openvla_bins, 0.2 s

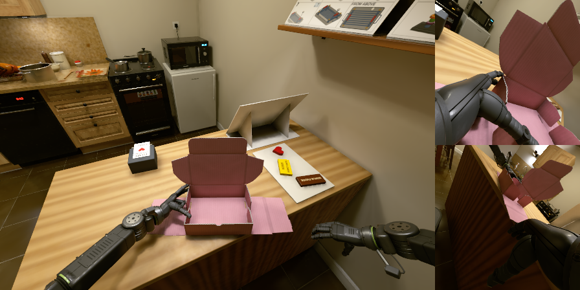R 379 338 595, -12 72 68, -85 -43 30, 81, tips 13 -10 103, 18 89 104, 3 90 105, -11 90 102, -23 87 86. L -99 218 668, 98 11 16, 7 57 -82, 81, tips 24 27 95, 30 -114 88, 4 -111 100, -8 -31 49, -18 -32 45. Base. Head -4 39. Camera 1485, 0 -78 -63

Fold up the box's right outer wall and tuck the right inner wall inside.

128 128 128 128 128 128 249 135 143 129 130 134 125 128 135 126 127 136 125 126 129 127 128 128 128 128 128 128 255 128 128 128 128 128 128 128 128 128 128 128 128 128 128 128 128 128 128 128 128
